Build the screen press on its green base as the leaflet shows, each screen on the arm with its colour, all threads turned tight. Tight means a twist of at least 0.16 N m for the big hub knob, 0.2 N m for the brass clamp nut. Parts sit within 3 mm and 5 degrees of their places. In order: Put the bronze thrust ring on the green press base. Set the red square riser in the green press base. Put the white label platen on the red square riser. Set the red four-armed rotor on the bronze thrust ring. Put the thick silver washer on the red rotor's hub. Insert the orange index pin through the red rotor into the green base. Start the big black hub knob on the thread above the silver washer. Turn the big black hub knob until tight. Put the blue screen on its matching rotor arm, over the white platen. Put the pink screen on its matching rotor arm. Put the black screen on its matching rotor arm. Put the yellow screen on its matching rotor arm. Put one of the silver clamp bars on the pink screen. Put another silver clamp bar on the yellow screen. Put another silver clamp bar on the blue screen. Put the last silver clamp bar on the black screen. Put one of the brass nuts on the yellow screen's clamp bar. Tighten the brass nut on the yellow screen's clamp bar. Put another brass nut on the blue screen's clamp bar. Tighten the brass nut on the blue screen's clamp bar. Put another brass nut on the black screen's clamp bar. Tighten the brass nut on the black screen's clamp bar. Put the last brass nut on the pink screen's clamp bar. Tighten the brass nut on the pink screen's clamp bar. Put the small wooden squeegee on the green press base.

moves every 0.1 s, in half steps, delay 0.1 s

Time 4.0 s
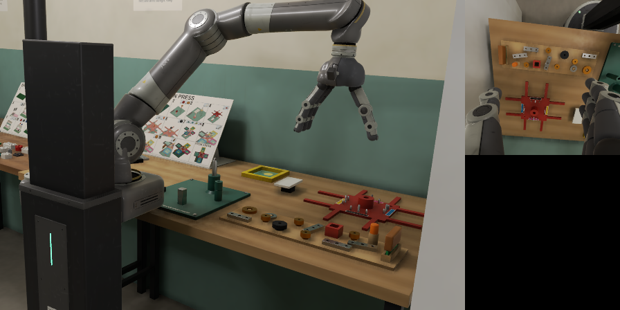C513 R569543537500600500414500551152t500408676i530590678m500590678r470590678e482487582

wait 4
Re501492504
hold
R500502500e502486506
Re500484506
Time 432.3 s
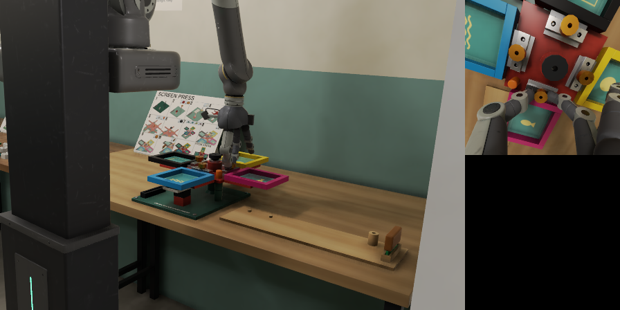C513 R504583599500600500531500595023t500472676i530623659m500519678r470625657e480423569

Rt500525490i500495504m500467483r500493506
Rt500528488i500492507m500462479r500491508
Ri500492507m500462479r500492506
Ri500492506r500492506
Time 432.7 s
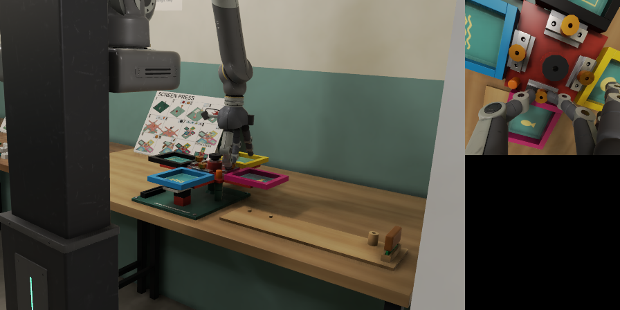C513 R504583599500600500531500595019t500475675i530617664m500517677r470618663e480423569

Ri500493505r500492506
Rr500492505
hold
hold
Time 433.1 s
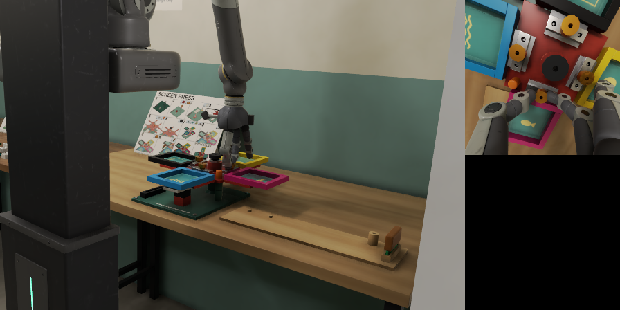C513 R504583599500600500531500595019t500475675i530607671m500517677r470607670e480423569

Ri500502499r500494503
Rr500493504
hold
Rr500495502
hold
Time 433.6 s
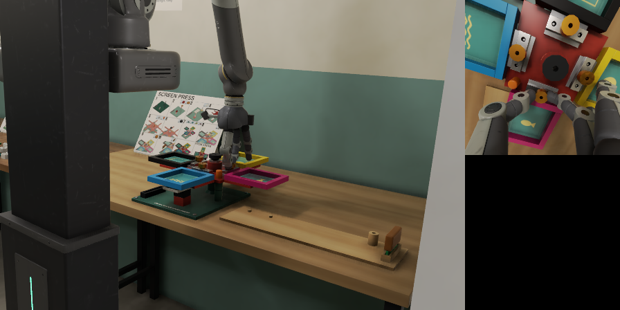C513 R504583599500600500531500595019t500475675i530608671m500517677r470600674e480423569

hold
R500498500500516500500r500498501
R500498500500532500500
R500498500500538500500
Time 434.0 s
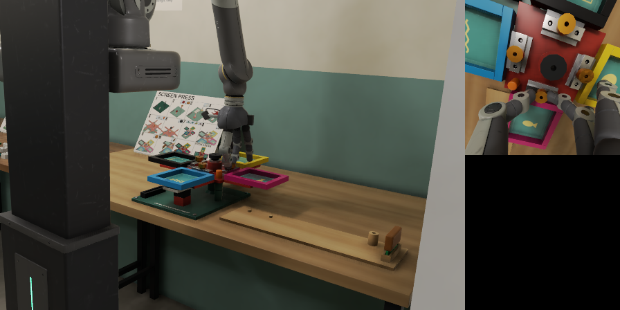C513 R504583599500600500539500592019t500475675i530608670m500517677r470596676e480423569

R500498500498538501500
R500498500498528501500
R500498500500518500500
R500498500500514500500
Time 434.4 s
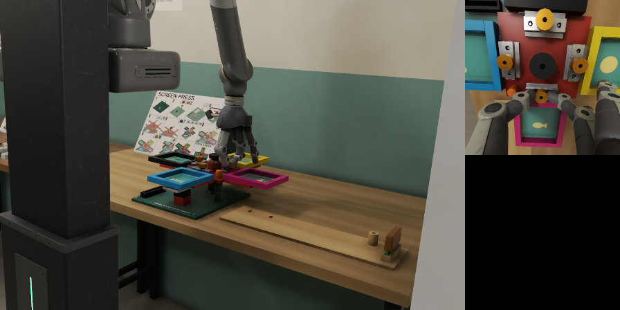C513 R504583599500600500559500580019t500475675i530608670m500517677r470595676e477423571

R500498500500512500500
R500498500500512500500
R500498500500516500500
R500498500500524500500
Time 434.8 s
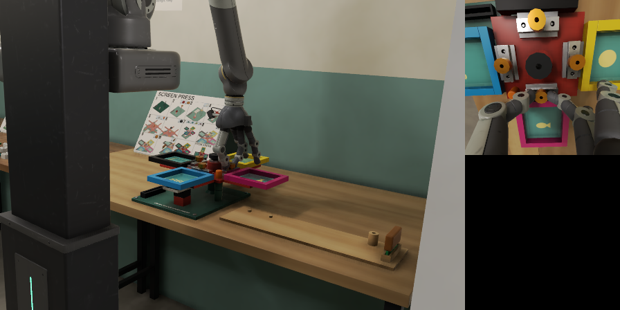C513 R504583599500600500567500574019t500475675i530608670m500517677r470595676e477423571

R500498500500532500500
R500498500500528500500
R500498500500518500500
R500500500500498500500
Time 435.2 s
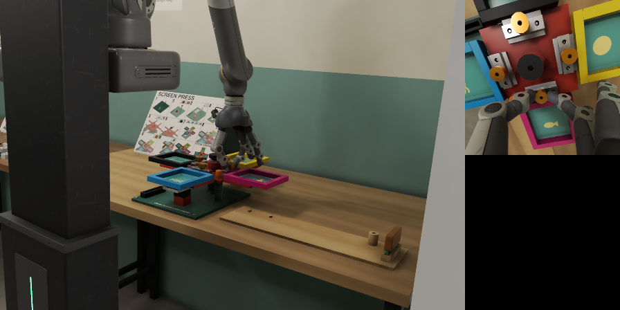C513 R504583599500600500580500560019t500475675i530608670m500517677r470595676e475424572

hold
hold
hold
hold
R501498498500516500500
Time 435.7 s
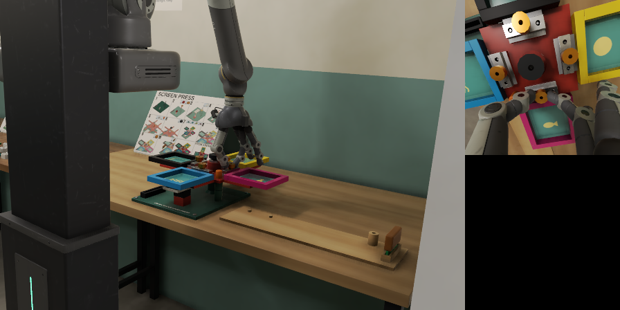C513 R504584599500600500578500562019t500475675i530608670m500517677r470595676e475424572

R501496496498532501500
R501496496498538501500
R501498496500538500500
R501498496500538500500
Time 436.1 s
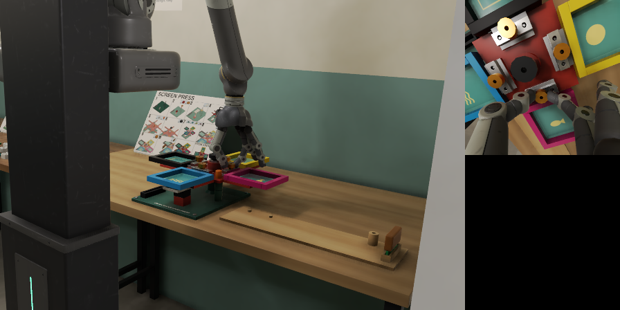C513 R504583599500600500590500544019t500475675i530608670m500518677r470595676e473424573

R501496496500536500500
R499496496500524500500
hold
hold
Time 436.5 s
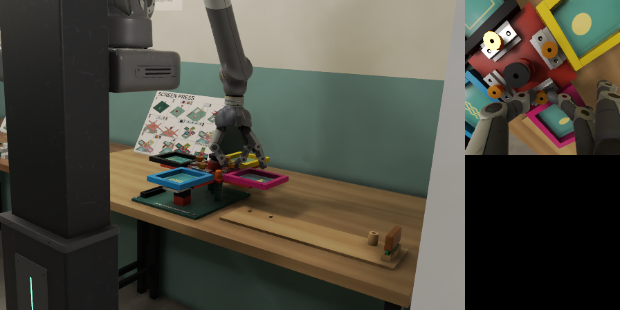C513 R504583599500600501597500524017t500477675i530608670m500517677r470595676e471424574

R500498494t500519492m500470485
R501496496t500507498m500489496
R501486496t500499500m500501500
R502476493498492501500t500498500m500502500
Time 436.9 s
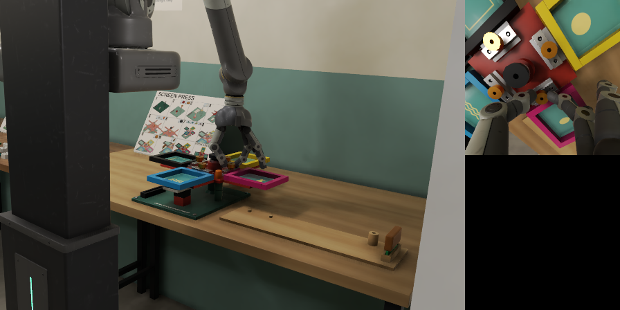C513 R504583599500600500597500524019t500476675i530608670m500519678r470595676e470424574

R502478493498452501500t500497500m500502500
R499490498500410500500t500496500i500502499m500505500r500504498
R500498500500392500500t500498500i500509493m500505500r500516491
R500500500500396500500t500499500i500511491m500504500r500517491
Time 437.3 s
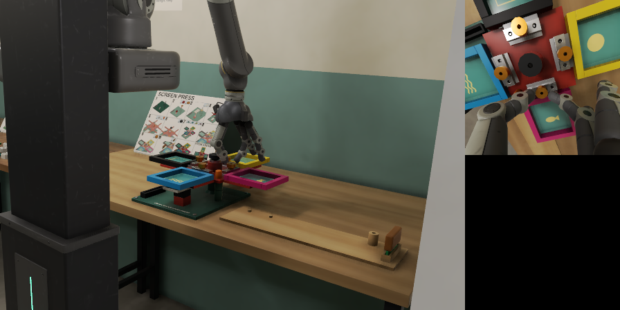C513 R504580598500600500576500565026t500473675i530610669m500522678r470597675e473421571

R500500500500436500500i500510492r500516490
Rt500499500i500508494r500515489
Ri500505496m500501500r500511491
Ri500505496r500508494
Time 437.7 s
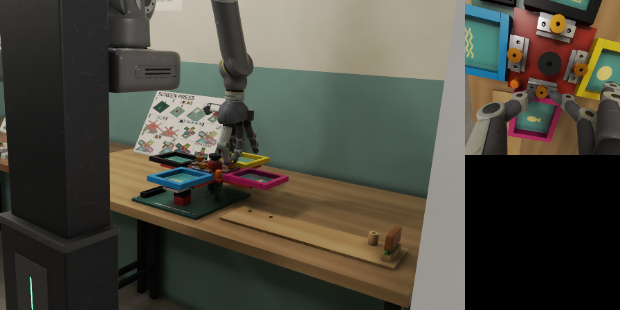C513 R504580598500600500545500589029t500473675i530617664m500525678r470619662e478420568

Ri500506495
R500498500500500500500i500506494
R500504500500504500500i500504496r500501499
R500512500500512500500i500503497
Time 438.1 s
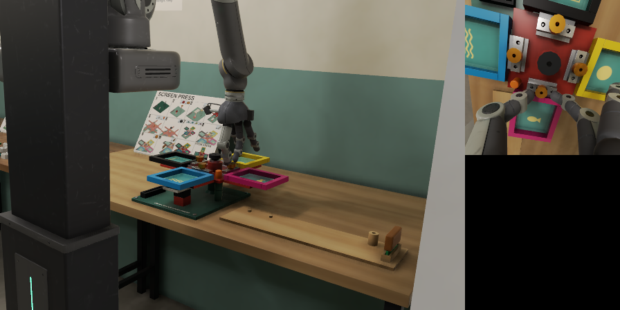C513 R504580598500600500546500589030t500472675i530622660m500526678r470623659e478420568

R499516498500516500500i500503497
R499514498500514500500
R500510500500510500500
Ri500503497
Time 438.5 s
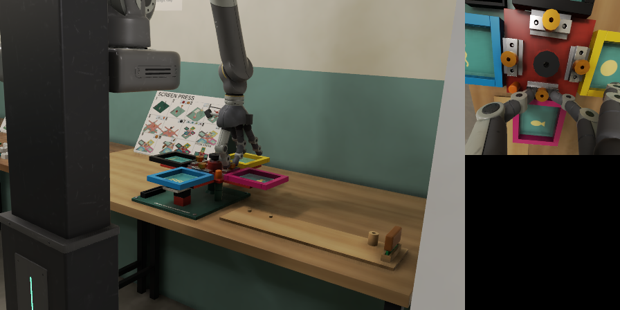C513 R504583598500600500555500584030t500472675i530620661m500526678r470623658e478422570

hold
Rt500503500i500505495m500496500
Rt500504500m500495500
Rm500495500
Rt500498500m500495500
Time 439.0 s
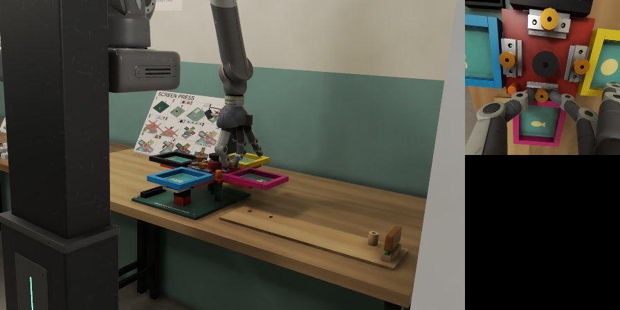C513 R504583598500600500556500583026t500474675i530619662m500523678r470623658e478423570

Rt500504499i500505495m500493498r500501499
Rt500515495i500502498m500479491r500498501
Rt500525490i500498501m500466482r500495505
Rt500527488i500495504m500462479r500492506
Ri500495504m500462480r500493505
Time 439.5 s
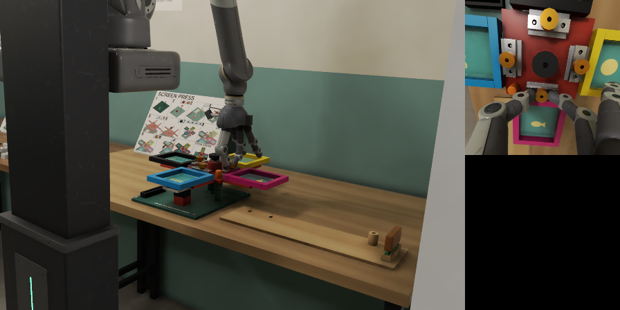C513 R504583598500600500555500583021t500475675i530616664m500519677r470619662e478423570

Rt500526489i500497502r500492506
Ri500497502r500492505
Rr500492505
Ri500497502
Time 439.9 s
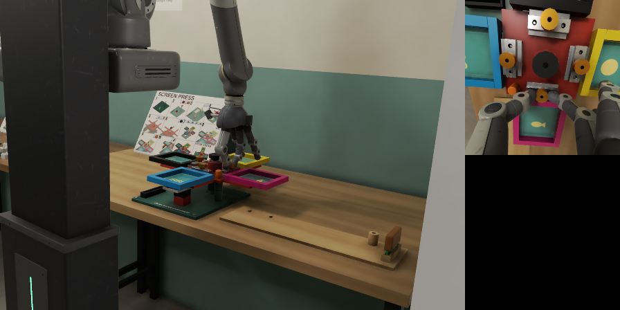C513 R504583598500600500555500583020t500476675i530610669m500519677r470609669e478423570

R502500499500504500500r500494503
R502500499500516500500
R502498499500530500500i500498501r500495502
R502498499500536500500r500495502
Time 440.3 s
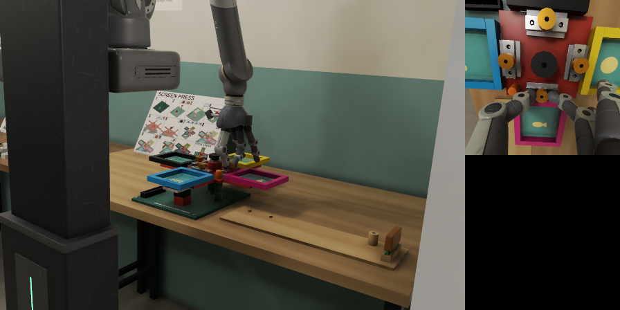C513 R504583598500600500560500580020t500476675i530607671m500519677r470601673e478423570

R502500499500536500500i500498501r500495502
R501500498500536500500i500497501r500496502
R501498498500538500500
R500500500500536500500i500496502
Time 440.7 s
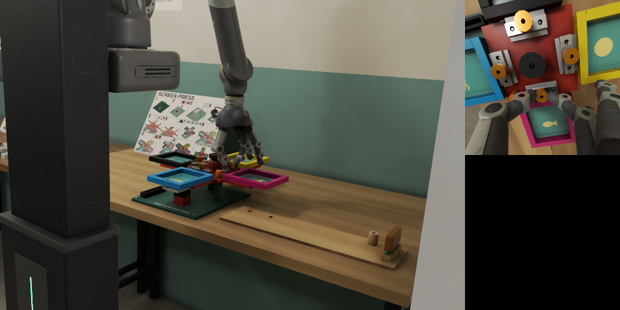C513 R504583598500600500580500561018t500477675i530604672m500518677r470596676e475423572

R500500500500534500500i500495503
R500500500500522500500
R500500500
hold
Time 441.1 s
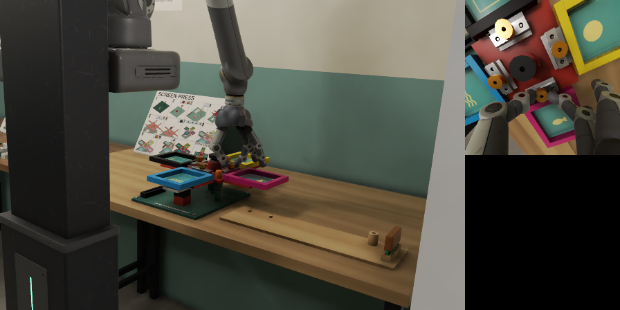C513 R504583598500600500591500541018t500477675i530599675m500518677r470595676e473424573

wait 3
R500502500
hold
hold
R499502498500518500500
R499502498500532500500
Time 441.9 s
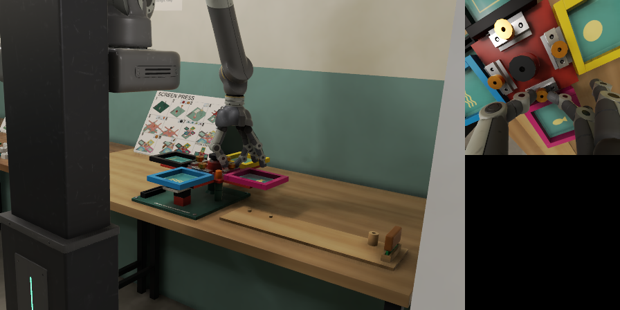C513 R504583598500600500591500541018t500477675i530598676m500518677r470595676e473424573

R500502500498538501500
R499502498498536501500
R499502498500524500500
hold
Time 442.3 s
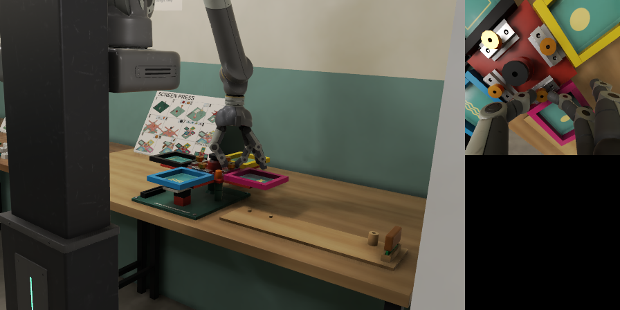C513 R504583598500600500598500518019t500477675i530598676m500519677r470595676e470424574

hold
Rt500519492m500471486
Rt500507498m500490497
Rt500499500m500501500
R500502500t500498500m500501500
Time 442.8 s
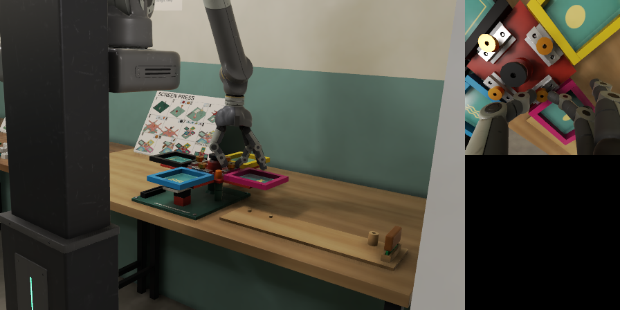C513 R504583598500600500599500515020t500476675i530598676m500519677r470595676e470424574

Rt500497500m500502500
Rt500497500m500502500
Rt500497500
Rt500499500
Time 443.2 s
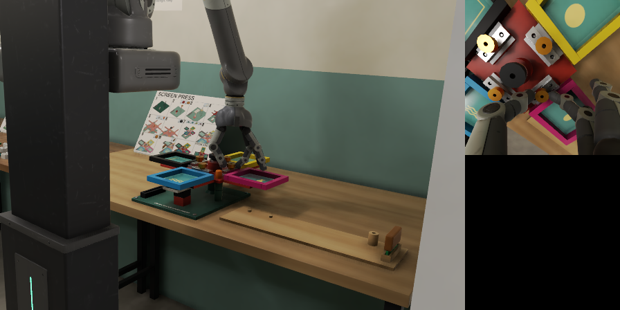C513 R504583598500600500599500514027t500472675i530598676m500523678r470595676e470425574

R500494500i500511494m500503500r500512494
R503470495500506500500i500515491m500503500r500519489
R505448482500514500500t500499500i500514491m500503500r500523486
R514466448500530500500i500512492r500516489e496468478
R524498418500546500500i500512491r500511492
